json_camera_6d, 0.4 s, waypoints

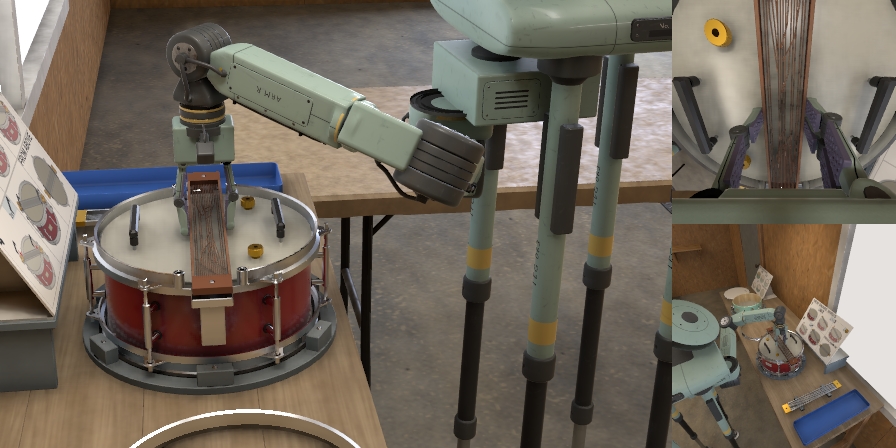R -187 -10 1621, -1 91 41, -99 5 -13, 51. Base. Camera 1658, 1 -91 -41
{"arm": {"position": [-0.187, -0.010, 1.621], "rotation": [0.137, 0.405, -0.904, -0.991, 0.050, -0.128], "gripper": 0.051}, "base": [0.000, 0.000, 0.000]}

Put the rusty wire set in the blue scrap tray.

{"arm": {"position": [-0.187, -0.046, 1.604], "rotation": [0.136, 0.406, -0.904, -0.991, 0.048, -0.127], "gripper": 0.043}, "base": [0.000, 0.000, 0.000]}
